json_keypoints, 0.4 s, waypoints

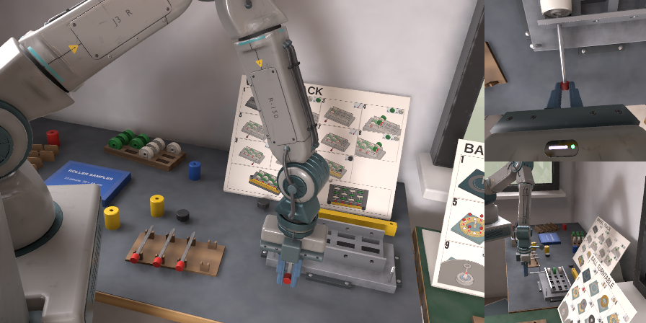R 64 -460 46, 0 0 -100, -42 -91 0, 14. Base. Camera -526 -219 648, 85 -20 -50, -19 -98 7
{"arm": {"points": [64.2, -460.1, 165.7, 71.2, -444.8, 45.7, 56.8, -476.0, 45.8]}, "base": [0.0, 0.0, 0.000]}

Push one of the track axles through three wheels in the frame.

{"arm": {"points": [100.3, -477.6, 165.7, 107.1, -465.4, 45.7, 95.7, -490.1, 45.7]}, "base": [0.4, 0.0, 0.000]}
